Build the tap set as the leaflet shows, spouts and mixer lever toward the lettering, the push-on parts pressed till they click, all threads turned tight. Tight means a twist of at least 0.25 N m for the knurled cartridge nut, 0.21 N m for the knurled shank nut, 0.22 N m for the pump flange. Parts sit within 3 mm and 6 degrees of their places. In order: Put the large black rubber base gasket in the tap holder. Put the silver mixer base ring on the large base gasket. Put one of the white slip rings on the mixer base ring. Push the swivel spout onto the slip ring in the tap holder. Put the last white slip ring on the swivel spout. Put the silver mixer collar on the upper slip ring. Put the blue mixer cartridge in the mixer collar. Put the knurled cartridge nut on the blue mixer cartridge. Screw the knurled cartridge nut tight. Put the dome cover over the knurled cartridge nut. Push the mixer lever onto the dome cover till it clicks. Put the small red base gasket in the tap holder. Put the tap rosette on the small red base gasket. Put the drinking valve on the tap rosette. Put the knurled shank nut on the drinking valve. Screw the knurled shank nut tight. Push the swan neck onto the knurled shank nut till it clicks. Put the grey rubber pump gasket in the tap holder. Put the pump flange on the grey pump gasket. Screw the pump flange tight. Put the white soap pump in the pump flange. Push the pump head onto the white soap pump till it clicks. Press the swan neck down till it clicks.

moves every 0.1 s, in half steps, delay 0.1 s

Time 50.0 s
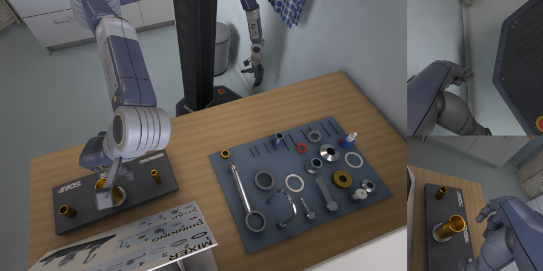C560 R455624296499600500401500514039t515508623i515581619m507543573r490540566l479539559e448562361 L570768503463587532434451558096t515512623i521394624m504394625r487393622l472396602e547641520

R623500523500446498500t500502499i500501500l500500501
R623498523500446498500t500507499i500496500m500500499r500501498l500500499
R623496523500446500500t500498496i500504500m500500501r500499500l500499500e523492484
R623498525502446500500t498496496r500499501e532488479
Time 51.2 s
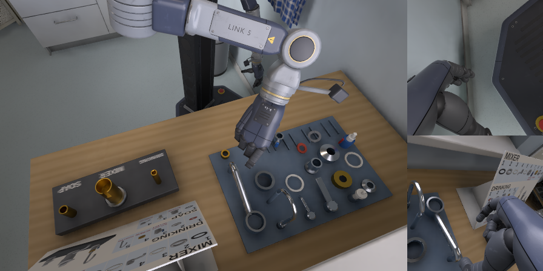C560 R538624309499600500457500410043t515507619i515586619m506543575r490540566l478539559e473560348 L570768503463587532434451558096t515512623i521394624m504394625r487393622l472396602e548640520

R621498523500446498500
R621496525500444500500
R623496525500446500500e563510488
R623498523500446498500e566506492
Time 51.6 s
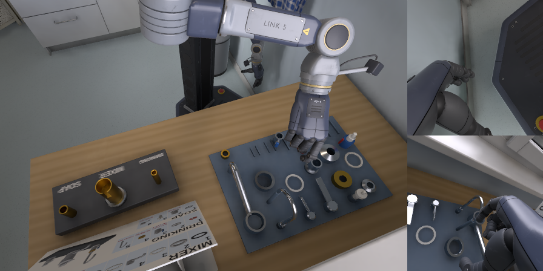C560 R565624313499600500499500400043t515507619i515586619m506543575r490540566l478539559e488561345 L570768503463587532434451557096t515512623i521394624m504394625r487393622l472396602e547641520

R621498523500446498500e566508496
R621498523500446498500e568512500
R621498523500446498500e568520502
R621496523500446498500e571522505
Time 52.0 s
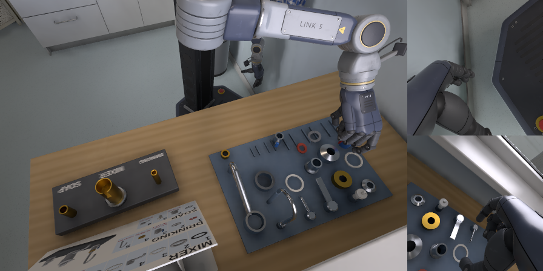C560 R593624318499600500540501408043t515507619i515586619m506543575r490540566l478539559e503564344 L570768503463587532434451557096t515512623i521394624m504394625r487393622l472396602e547640520

R620498521498446498500e575522511
R610512520498450498500e576528517 Le496504500
R596534517500458498500e570536519
R563556510500472498500e552544517
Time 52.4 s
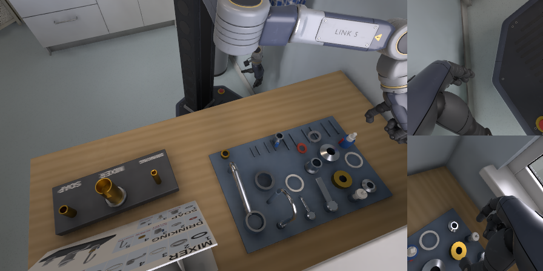C560 R618627322499600500571501430043t515507619i515586619m506543575r490540566l478539559e520570347 L571769503463587532434451558096t515512623i521394624m504394625r487393622l472396602e547640520

R524574504500488498500e523546510
R502586500500496498500e509544505
R496588500
R496586500
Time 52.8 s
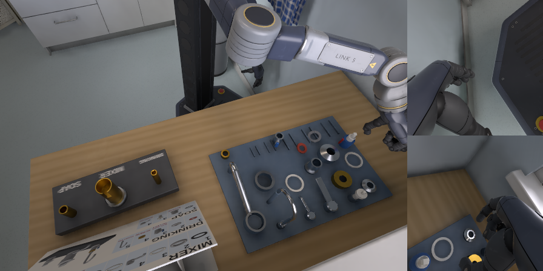C560 R621645323499600500576500435043t515507619i515586619m506543575r490540566l478539559e524580349 L570768503463587532434451558096t515512623i521394624m504394625r487393622l472396602e547641520

R498586500
R498578500
R498564500e513532515
R498540500e511518511
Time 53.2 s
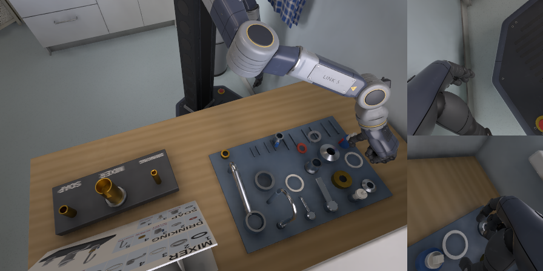C560 R621663322500600500575500434043t515507619i515586619m506543575r490540566l478539559e527589352 L571768503463587532434451557096t515512623i521394624m504394625r487393622l472396602e547640520

R498516502e504504504
Re502500500
hold
hold
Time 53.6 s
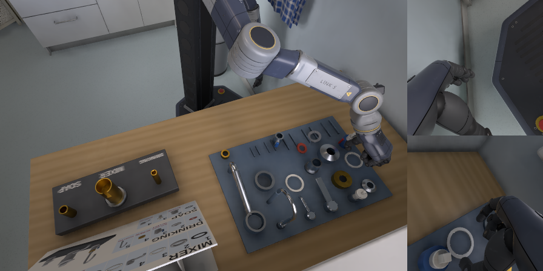C560 R621665322500600500575500434043t515507619i515586619m506543575r490540566l478539559e527590353 L570768503463587532434451557096t515512623i521394624m504394625r487393622l472396602e547641520

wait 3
R498498500
hold
hold
R498502502
R497520506500504500500
R497536508500508500500
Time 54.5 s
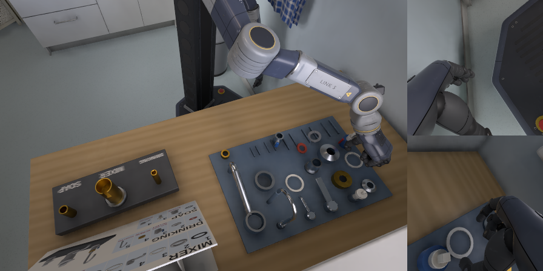C560 R621667323500600500574500433043t515507619i515586619m506543575r490540566l478539559e527591353 L571768503463587532434451558096t515512623i521394624m504394625r487393622l472396602e547641520

R499538506
R498532502
R498516502
hold
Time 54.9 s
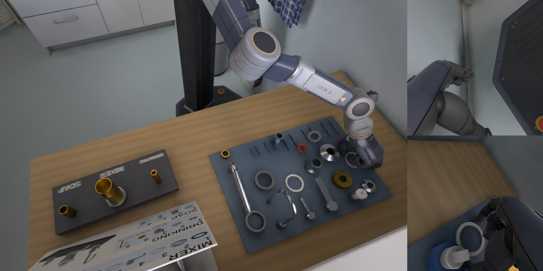C560 R621673323500600500573500432043t515507618i515587619m506543575r490540566l478539559e529594355 L570768503463587532434451558096t515512623i521394624m504394625r487393622l472396602e547641520

hold
hold
R498508500t501505493i501491488
R498512500t502511491i501491493
R498514500t501506499i500496500m500500498r500501499
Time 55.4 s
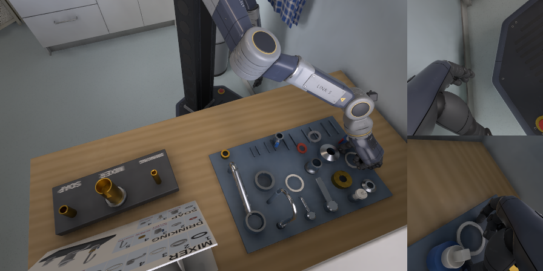C560 R621675323500600500573500432031t516515612i516578611m506543575r490540566l478539559e530595355 L571768503463587532434451558096t515512623i521394624m504394625r487393622l472396602e547641520

R498508500t500507498i500495500m500500497r500500497l501501498
R496508502t500503499i500497499m501500497
Rm501500497r500500497l501500497
Rm500500497r500500497l500500498
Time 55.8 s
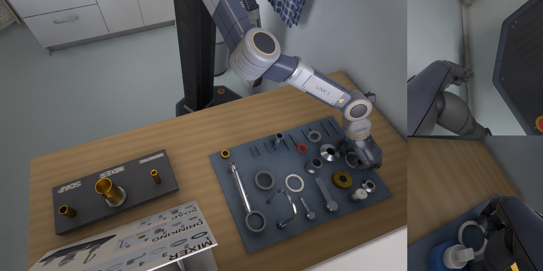C560 R621675323500600500573500432031t516515611i516578612m507543571r490540563l479539557e530595356 L570768503463587532434451558096t515512623i521394624m504394625r487393622l472396602e547641520

Rt500502500m500500497r500501498
hold
hold
R496476502
R496446502
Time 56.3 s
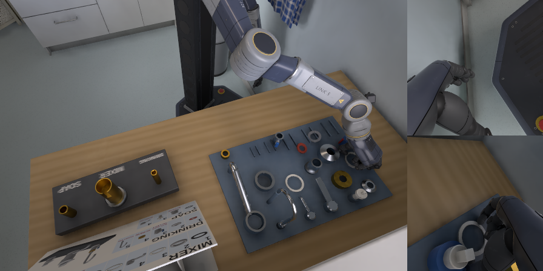C560 R621673323500600500573500432030t516515611i516577612m507543568r490541561l479539556e529595355 L571769503463587532434451558096t515512623i521394624m504394625r487393622l472396602e547641520

R498422500t500503499i500498499m500501500r500501499l500501499e486456479
R496414504t500504499i500497499m500501499r500501498e486450479
R492414517500496500500m500501498l500501498e480454480
R487424535500490500500t500505499i501495498r500501498e472462481
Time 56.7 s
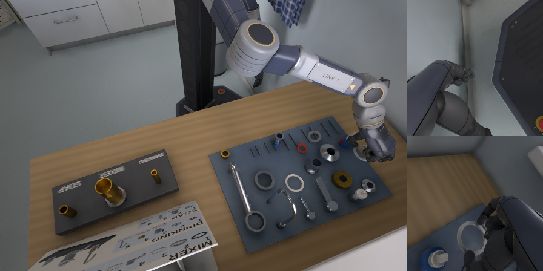C560 R620654326500600499574499433031t516516611i515578612m507544567r490542560l478541554e524585350 L571768503463587532434451558096t515512623i521394624m504394625r487393622l472396602e547640520

R474454569500480500500t500506499m500500498r500501498l500501498e460472480
R461488602502472500500i501494498m500500498r499501498e454490482
R456508613502468500500t500507498i501493498m500500498r499501498l500501498e455500486
R460522606500470502500m500501498e469508493
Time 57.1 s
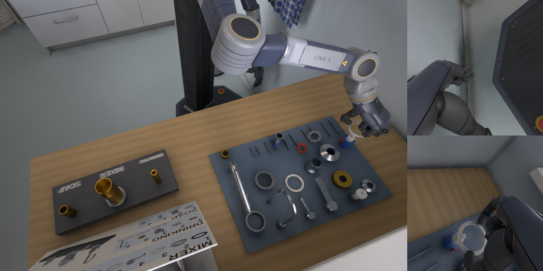C560 R613651344501600500585499448031t516516611i516578611m507544565r490543558l478542552e514581346 L571768503463587532434451558096t515512623i521394624m504394625r487393622l472396602e547640520

R474550569500480502500r500500498e486528501
R489574529m500500499r500500499e501544508
R497574508502498500500e505542510
R500558504e507532509
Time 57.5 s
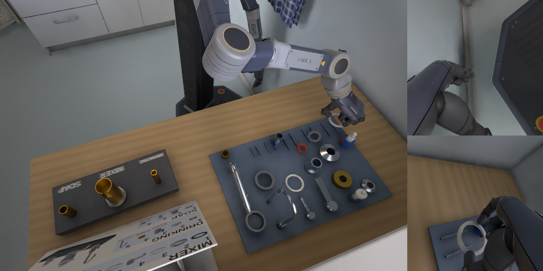C560 R610666353500600500590500456031t515516610i516578611m507545563r490543556l478542551e513588347 L571768503463587532434451557096t515512623i521394624m504394625r487393622l472396602e547641520

R498530502e503518506
hold
hold
hold
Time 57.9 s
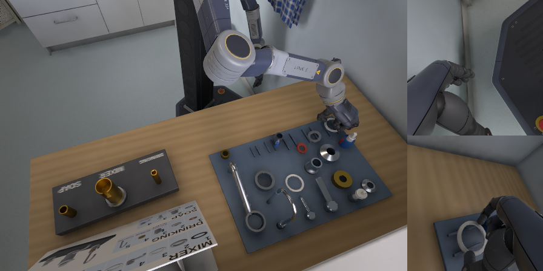C560 R610668353500600500590500456031t515516610i516578611m507545563r490543556l478542551e513591348 L571768503463587532434451558096t515512623i521394624m504394625r487393622l472396602e547640520

R500510502
R500520502
R498520502
R498514502
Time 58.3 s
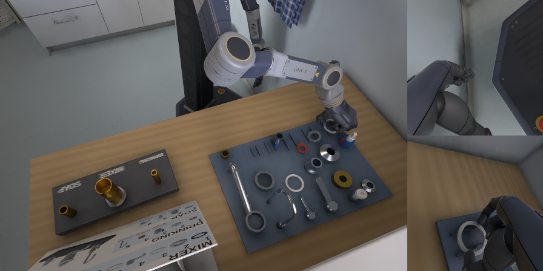C560 R610672353500600500590500456031t515516610i516578611m507545563r490543556l478542551e514593349 L571768503463587532434451558096t515512623i521394624m504394625r487393622l472396602e547640520

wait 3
Rt500504499i500496499
Rt500501500i500499500
Rt499499502i500502503
Rt499497505i500503505
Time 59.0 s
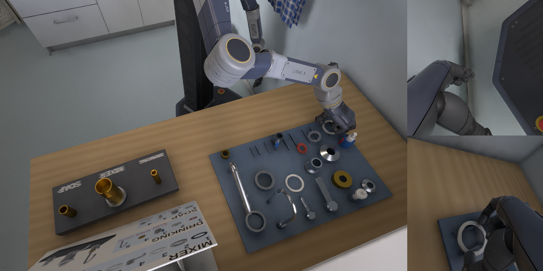C560 R610673353500600500590500456031t515515610i516578611m507545563r490543556l478542551e514594349 L571768503463587532434451558096t515512623i521394624m504394625r487393622l472396602e547640520

Rt500496507i501502506
Ri500503505
hold
hold
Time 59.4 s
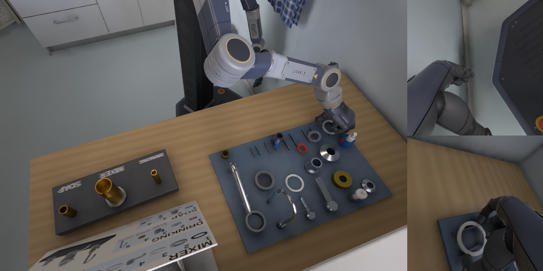C560 R610673353500600500590500456038t515511617i516582619m507545563r490543556l478542551e514594349 L571768503463587532434451558096t515512623i521394624m504394625r487393622l472396602e547640520

Rt500498500i500502500m500499505r500499502l501498502
Rt500497500m500498507r500498506l500499503
R500486500i500502500m500499507r500499504l501498505
R500464500m500500506l500499503
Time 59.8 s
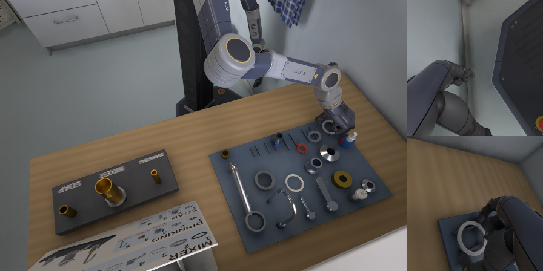C560 R610672353500600500590500456040t515509618i516584619m507543570r490541561l478540554e514593349 L571768503463587532434451558096t515512623i521394624m504394625r487393622l472396602e547640520

R498442502t500499500r500500502e495462488
R498426502l500500502
R498428500m500500501r500500502
R498444502r500500502
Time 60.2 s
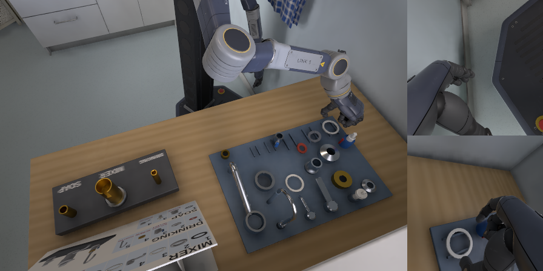C560 R610657353500600500590500456041t515508618i516585619m507543574r490541563l478539557e512585346 L571768503463587532434451558096t515512623i521394624m504394625r487393622l472396602e547640520

R500464502r500500502l501500502
R500484502r500500502
hold
R498498502r500499501
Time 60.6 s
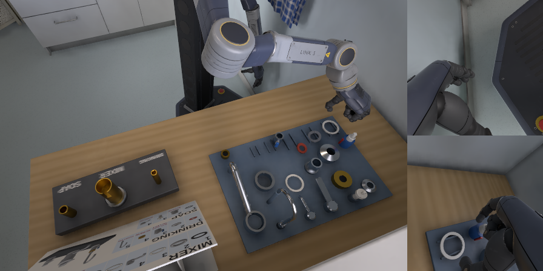C560 R610653354500600500590500456041t515508618i516585619m507543574r490541566l479539559e512583346 L571768503463587532434451558096t515512623i521394624m504394625r487393622l472396602e547640520

hold
Ri500502500m500500501
Rt500495503i500507504m499501512r500500503l500499501
Rt502488506i503514506m498511532r499501525l501497515
Rt499484505i505513505m498540546r498526550l499509538
Rt499486502i505509502m498559537r497557550l494541546
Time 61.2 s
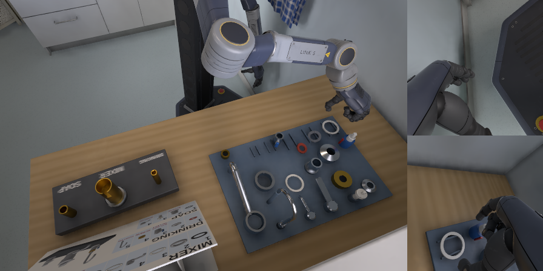C560 R610653353500600500590500456058t516499622i517597624m505548598r489539582l480536569e512583346 L571768503463587532434451558096t515512623i521394624m504394625r487393622l472396602e547640520

Rt500492500m499550517r499558529l491561528
Rt500496499i501504499m500523501r500535507l492552505
Rt500499500m500509499r500516498l499528493
Rr500509498l501511495
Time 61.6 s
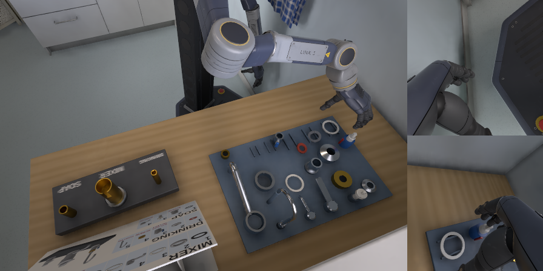C560 R610653353500600500590500456096t515488623i521604625m504603625r488599624l470598606e512583346 L571768503463587532434451558096t515512623i521394624m504394625r487393622l472396602e547640520

R498500500500498500500t500508501i500495501m500495500r500502498l502497501
R498504500500484500500t500512501i500485501m500488500r500490499l501490505e498492498
R498508502500468500500t500514501i500485501m500488500r500489500l500493503
R498510502500456500500t500511500i500489500m500488500r500488500l500494503e492490497
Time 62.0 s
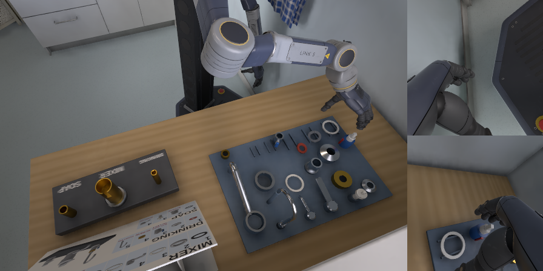C560 R610653353500600500593500464083t515498624i521594626m504597625r488597621l472595607e511581346 L571768503463587532434451558096t515512623i521394624m504394625r487393622l472396602e547640520

R498514502500448500500t500510500i500498500m500497500l500496502e496494498
R498514500500444500500t500503500i500499500m500498500r500498500
R498514500500442500500t500507500i500496500m500498500r500498500
R498516502500444500500t500499500i500498500
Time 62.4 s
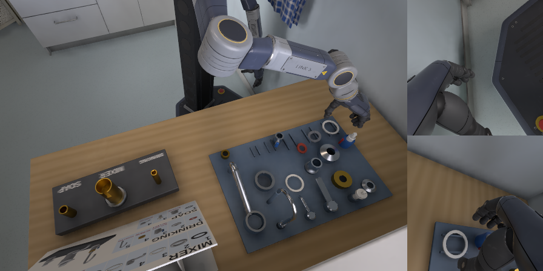C560 R610657353499600500600501503067t515507624i521589626m504590625r488590622l472590609e510585346 L570768503463587532434451558096t515512623i521394624m504394625r487393622l472396602e547640520

R498524504500456498500
R498530504500470498500i500501500
R498518502500484500500
R498504502
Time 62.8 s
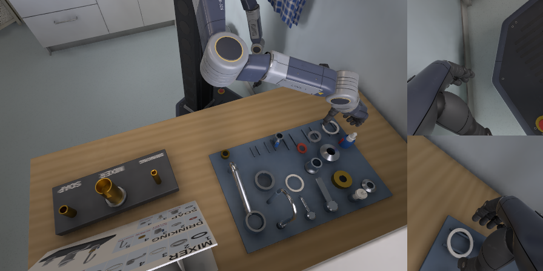C560 R610662354500600501595500531066t515507624i521587626m504588625r488588622l473589609e511593348 L571768503463587532434451558096t515512623i521394624m504394625r487393622l472396602e547640520

hold
hold
R500520502498504500500e504504502
R500540504498506500500e507514505
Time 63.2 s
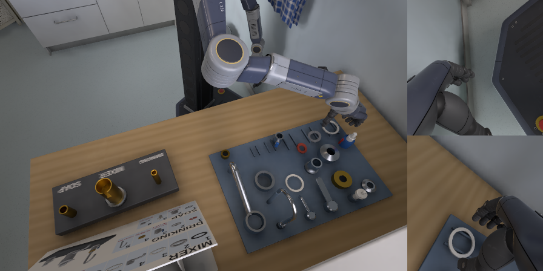C560 R610663354500600500595500532066t515507624i521587626m504588625r488588622l473589609e512594349 L571768503463587532434451558096t515512623i521394624m504394625r487393622l472396602e547640520

R498540504e505518508
R498530500
R498518500
hold
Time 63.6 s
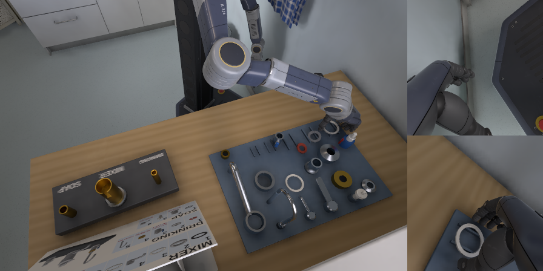C560 R610671354499600500595501530066t515507624i521587626m504588625r488588622l473589609e513597350 L571768503463587532434451558096t515512623i521394624m504394625r487393622l472396602e547640520

hold
hold
Rt500505500i500496500m500495500r500495500l500497500
Rl500497500
Rt500505500i500496500m500495500r500495500l500498500
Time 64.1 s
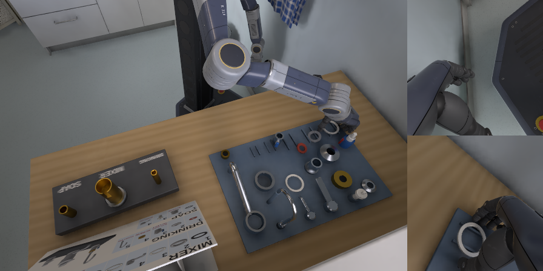C560 R610671354500600500595500530059t515510624i521584626m504584625r488584622l473585610e513597350 L571768503463587532434451558096t515512623i521394624m504394625r487393622l472396602e547640520

Rt500504500i500496500m500495500r500495500l499501499
Rt500502500i500499500m500499500l499498498
Rt500507500i500496500m500498500
Rt500501500i500499500m500499500r500496500l500501498
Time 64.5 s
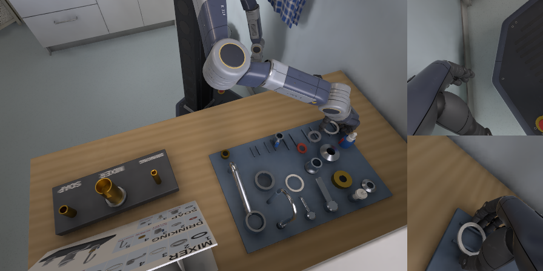C560 R610671354500600500595500530053t515514624i521581626m504581625r488579622l473580610e513597350 L571768503463587532434451558096t515512623i521394624m504394625r487393622l472396602e547640520

Rt500506500i500496500m500497500l500497499
Rt500511498i500493499m500496499
Rt501514498i500493499m500496499
Ri500492499m500495499r500497500l500497500
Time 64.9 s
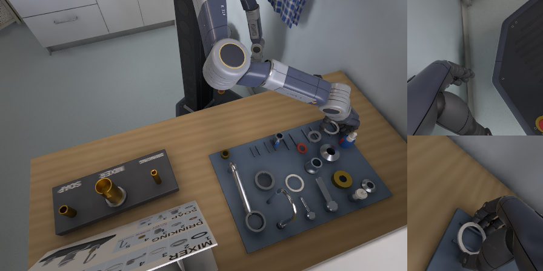C560 R610671354500600500595500530050t515515624i521580625m504580625r488576622l473578609e513597350 L571768503463587532434451558096t515512623i521394624m504394625r487393622l472396602e547640520

Rt500510499i500494499
Rt500507500m501496500
Rt500506500i499495500
Rt500505500i499497500
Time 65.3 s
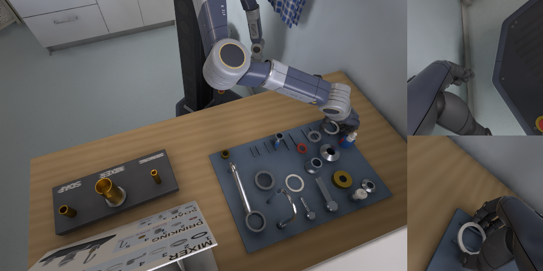C560 R610671354500600500595500530051t515514625i521579625m504580625r488574622l473576609e513597350 L571768503463587532434451558096t515512623i521394624m504394625r487393622l472396602e547640520

Rt500504499m500498499
Ri500498500m500498500
Rt500503500i500499500
Rt501504500
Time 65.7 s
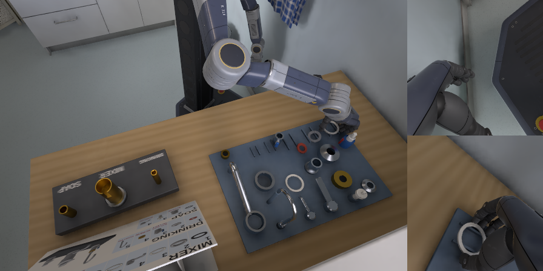C560 R610671354500600500595500530051t515513624i521580625m504580626r488573622l473576609e513597350 L571768503463587532434451558096t515512623i521394624m504394625r487393622l472396602e547640520

Ri500498500
Rt501505500
R500482502t500505500
R500456502
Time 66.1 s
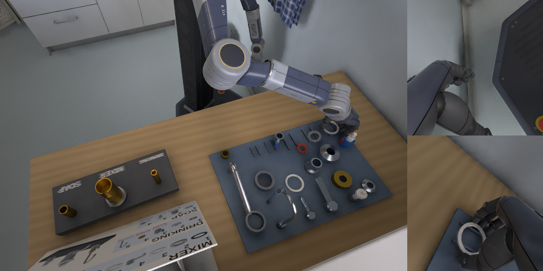C560 R610670354500600500595501530051t516514625i521580626m504580626r488573622l473576609e512597350 L571768503463587532434451558096t515512623i521394624m504394625r487393622l472396602e547640520

R498430498500502498500e489462485
R494416497500504498500t500503500e484448481
R477416486500514500500
R450428464500534502500
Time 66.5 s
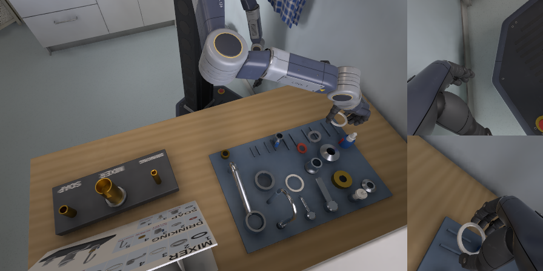C560 R608653352500600499597500525052t516513625i521580626m504580626r488573622l473576609e507586346 L571768503463587532434451558096t515512623i521394624m504394625r487393622l472396602e547640520

R426448443500552500500e422438483
R409470430500564500500e409434491
R403484425502568500500e416442500
R402486423502570500500
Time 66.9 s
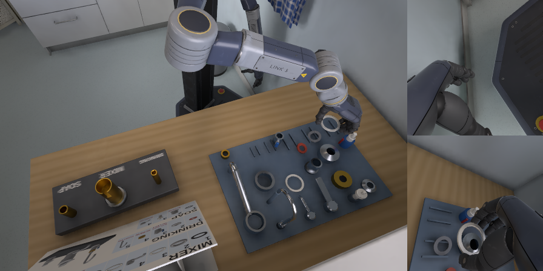C560 R586645335500600500596500473052t516513625i521579626m504580626r488573622l473576609e488572344 L570768503463587532434451558096t515512623i521394624m504394625r487393622l472396602e547640520

R402486423500570500500
R404486425500570500500e435476514
R403484425500572500500e445482515
R402484423500572500500e449488517
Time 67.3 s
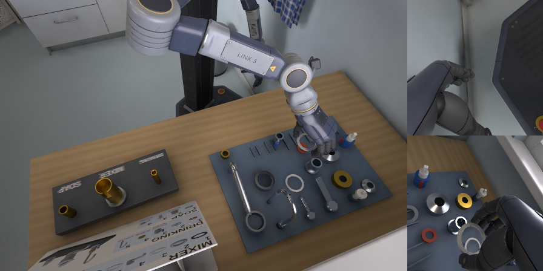C560 R567642320500600499573499432052t516513625i521579626m504580626r488573622l473576609e473566347 L570768503463587532434451558096t515512623i521394624m504394625r487393622l472396602e548640520

R401486427500572500500e455492516
R399484431500572502500e465494513
R396482438500572500500e467492515
R392486446500574500500e475492512
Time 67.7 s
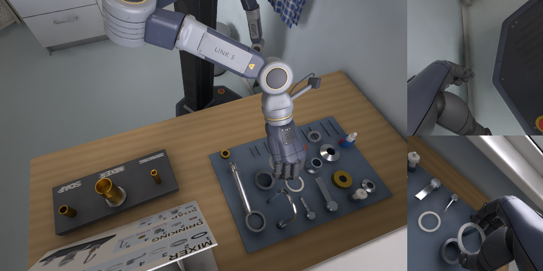C560 R544639304501600499526499403052t516513625i521579626m504580626r488573622l473576609e464565351 L571768503463587532434451558096t515512623i521394624m504394625r487393622l472396602e547640520

R389486454500574500500e479488512
R388482460500572500500
R387484469502572502500
R383484475502574502500e481492512
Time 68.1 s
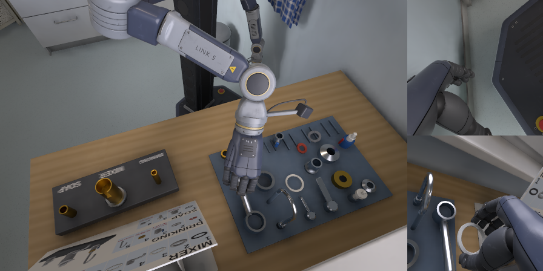C560 R519636295500600500470500405052t516513625i521579626m504580626r488573622l473576609e458563354 L570768503463587532434451557096t515512623i521394624m504394625r487393622l472396602e547640520

R382486485500574500500e479490514
R379484493500572500500e475494516
R377484498500572502500e477494516
R375484500500572502500e481496514
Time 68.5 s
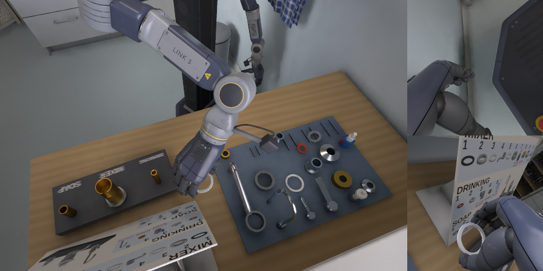C560 R492633292500600499423500436052t516513625i521579626m504580626r488573622l473576609e453561358 L570768503463587532434451557096t515512623i521394624m504394625r487393622l472396602e547641520

R376484502500572500500e481498514
R376484504500572500500
R376484504500572500500
R376484502500572500500
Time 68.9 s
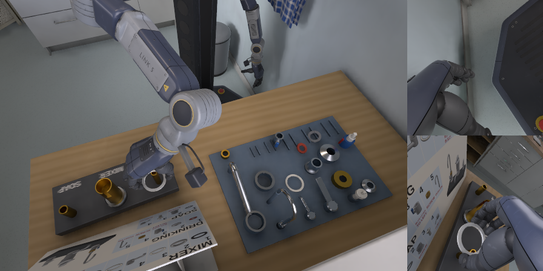C560 R464630293500600499401500487052t516513625i521579626m504580626r488573622l473576609e449562361 L570768503463587532434451557096t515512623i521394624m504394625r487393622l472396602e547641520

R378490502502570500500e504510496
R384500503502568500500e513514489
R410516502500554502500
R450536503498530502500
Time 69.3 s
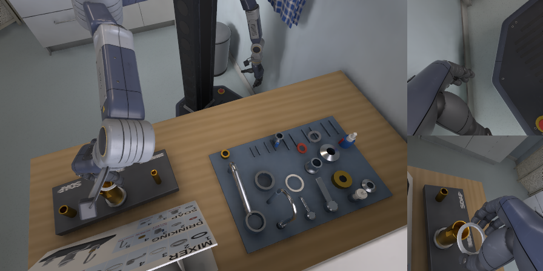C560 R439630293501600500407501536052t516513625i521579626m504580626r488573622l473576609e450566359 L570768503463587532434451558096t515512623i521394624m504394625r487393622l472396602e547641520

R482536502498510502500
R494516503500502502500
hold
hold
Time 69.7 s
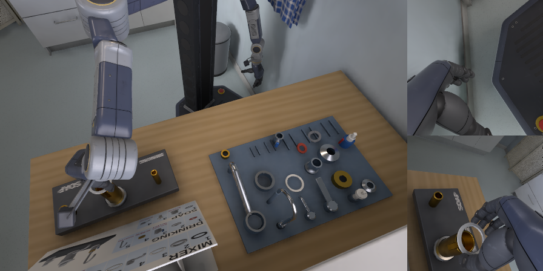C560 R436635293500600500409500540052t516513625i521579626m504580626r488573622l473576609e451570358 L570768503463587532434451558096t515512623i521394624m504394625r487393622l472396602e547641520

hold
hold
R502512502
R500524502
R500524502
